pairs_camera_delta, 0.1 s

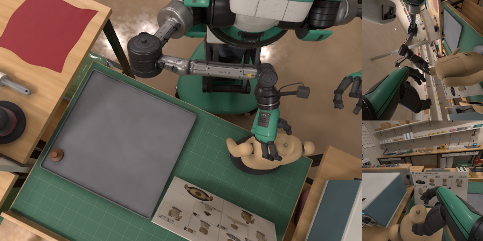R 293 69 857, 59 49 64, -50 85 -18, 68, tips 15 5 125, 24 88 126, 6 88 126, -10 40 65, -21 39 60. L 498 -40 881, -29 95 9, 94 26 22, 46, tips 15 -17 125, 24 -77 126, 6 -78 125, -10 -40 66, -21 -39 60. Base. Camera 1187, 0 -20 -98

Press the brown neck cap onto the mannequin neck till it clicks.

R: position x=-42 y=+0 z=-11 rotation rx=+1.5 ry=+0.0 rz=+2.6 grip=-1 thumb thumb_x=+0 thumb_y=-1 thumb_z=+0 index index_x=+0 index_y=+0 index_z=+0 middle middle_x=+0 middle_y=+0 middle_z=+0 ring ring_x=+0 ring_y=+0 ring_z=+0 little little_x=+0 little_y=+0 little_z=+0 | L: position x=+0 y=+0 z=+0 grip=+1 thumb thumb_x=+0 thumb_y=+0 thumb_z=+0 middle middle_x=+0 middle_y=+1 middle_z=+0 ring ring_x=+0 ring_y=+0 ring_z=-1 little little_x=+0 little_y=+0 little_z=-1 | base forward=+0 left=+0 turn_left=+0.0
